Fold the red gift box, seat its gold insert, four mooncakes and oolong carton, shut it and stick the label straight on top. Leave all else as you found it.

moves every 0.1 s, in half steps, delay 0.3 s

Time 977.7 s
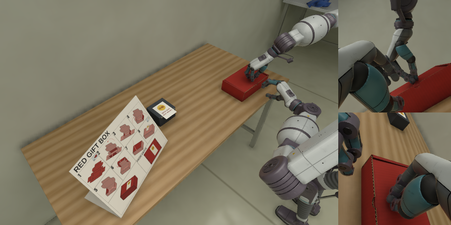C546 R620705514495599513401498483000t518553652i531560653m506563653e752628554 L632703481458559569531581450035t521470653i530415655m506414654e593678339

R506494502t502502499i500499500m499500500 L406476451498496499500e463412440
R504484501t502498500i500502501m500501501 L406476451500494500500e469412439
R501478502m500501500 L405480453500494500500m500499500e476414445
R501478504 L402484456500494500500e479416450
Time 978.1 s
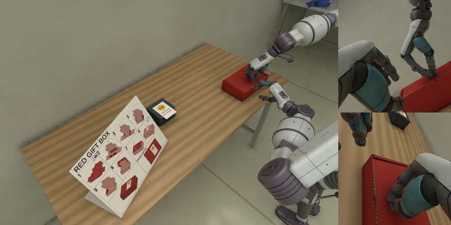C546 R621705514497599513401499483000t519553652i531562654m506563654e752627554 L617699474456559568532581450036t521470653i530414655m506414654e586666329

R505482512499498498500 L399494461498494499500
R509484521t501501500 L397500467
R511482534496496499500t501500500 L394502470500496500500t500501500i500499500
R518486540496496499500t501497500i500504500m500502500e527472506 L394504470500494500500
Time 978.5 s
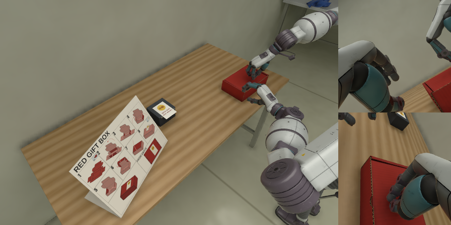C546 R621700514497599514401500483000t519551652i531564655m505565654e753624555 L595694463454559566534580451037t521470653i530414655m506413654e580644315

R520490547496494499500t501494501i501507501m500505501e529470506 L394506470498494499500
R521490552494494498500t501491501i501509500m500508500 L394504472498494499500
R522492554494494498500t500495501i499505500m500505500 L396506473498494499500m500499500
R524490555494494498500t500495501i499505500m500505500 L396506473
